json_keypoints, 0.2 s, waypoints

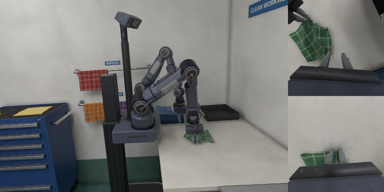R 402 -117 814, 7 6 -100, -100 6 -6, 16. L 354 77 892, 7 -14 -99, -76 63 -15, 36. Base. Camera 119 -1312 1420, -3 97 -22, 100 2 -7
{"right": {"points": [393.9, -124.8, 933.2, 420.1, -118.3, 814.9, 384.0, -116.0, 812.6]}, "left": {"points": [345.6, 94.6, 1010.4, 332.9, 95.0, 887.8, 375.9, 59.7, 896.2]}, "base": [0.0, 0.0, 0.000]}

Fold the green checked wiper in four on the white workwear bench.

{"right": {"points": [397.2, -125.5, 931.5, 420.7, -118.6, 813.1, 390.4, -116.6, 811.1]}, "left": {"points": [345.7, 94.4, 1010.5, 332.9, 94.9, 887.9, 375.9, 59.6, 896.2]}, "base": [-0.1, 0.1, 0.000]}
